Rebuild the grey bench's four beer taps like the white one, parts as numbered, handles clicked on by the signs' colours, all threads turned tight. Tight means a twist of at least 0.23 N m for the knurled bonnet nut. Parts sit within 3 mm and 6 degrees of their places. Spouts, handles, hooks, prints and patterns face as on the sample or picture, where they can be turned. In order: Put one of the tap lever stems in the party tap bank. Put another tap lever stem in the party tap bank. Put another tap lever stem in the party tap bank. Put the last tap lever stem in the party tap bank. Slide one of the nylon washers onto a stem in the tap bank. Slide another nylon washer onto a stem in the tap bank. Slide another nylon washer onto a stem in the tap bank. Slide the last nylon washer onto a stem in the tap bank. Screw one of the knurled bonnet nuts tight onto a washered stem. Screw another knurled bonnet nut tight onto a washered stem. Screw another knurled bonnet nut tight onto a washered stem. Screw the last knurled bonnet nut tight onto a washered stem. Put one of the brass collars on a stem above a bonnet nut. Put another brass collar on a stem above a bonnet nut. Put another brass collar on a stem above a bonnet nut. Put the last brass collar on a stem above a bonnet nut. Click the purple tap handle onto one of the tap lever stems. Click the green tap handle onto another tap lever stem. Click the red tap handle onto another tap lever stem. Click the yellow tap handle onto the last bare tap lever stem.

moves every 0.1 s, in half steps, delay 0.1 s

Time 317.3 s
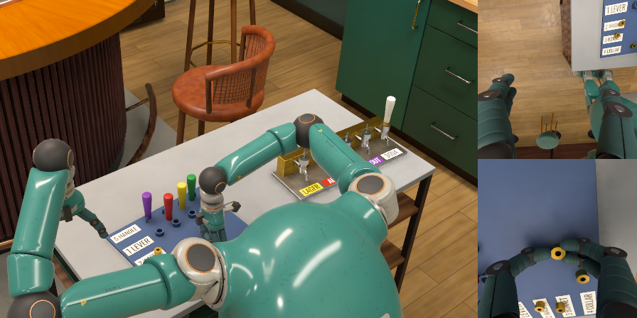C539 R493836571500600501550501414013t500483629i512512630m488514631e556764609 L420761497500600501587500549126t500575645i512426647m488426647e421738430

R502474502
R513460513t500504499i500497499m500496498
R528452526
R549454543498496500500
R568460560498494498500m500495498e586466523
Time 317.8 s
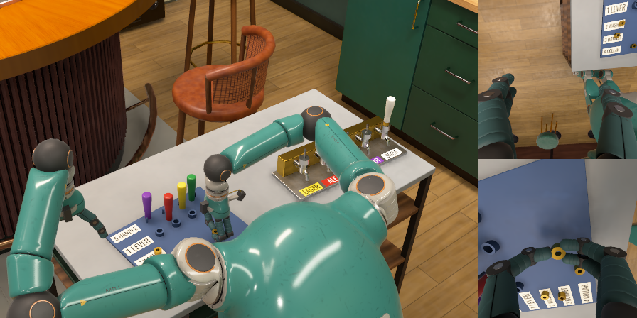C539 R499826577500600501551501414012t500484629i512512630m488513631e565758612 L420761496500600501587499549126t500575645i512426647m488426647e421738430

R576466567500492498500e597466520
R579470569500490498500e603472514
R579472569498486498500e603478506
R577470569498484498500e598476498
R579472569500484498500t500504498
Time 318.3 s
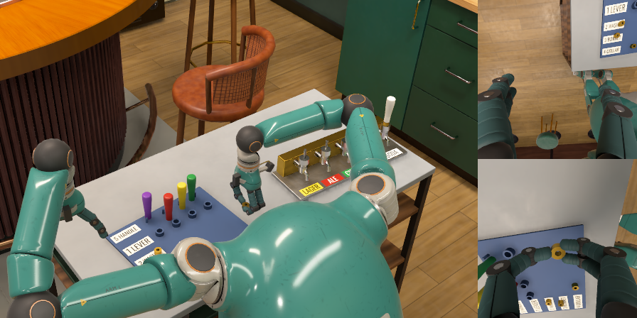C539 R519817594500600500559499419011t500484629i512511630m488513631e587751615 L420761497500600501587499549126t500575645i512426647m488426647e421738430

R579472569500486498500
R577470571500486498500m500495497
R577472569500484498500
R577472569500484498500
R577470571500484498500
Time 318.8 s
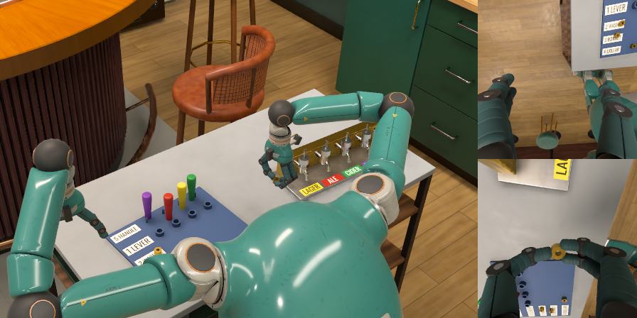C539 R541810612502600499570498429011t500484629i512512630m488513631e612746610 L420761497500600501587499549126t500575645i512426647m488426647e421738430

R579470569498484498500
R579472569498484498500e554480469
R577472569500484500500
R577470569500484498500
R579472569500484498500
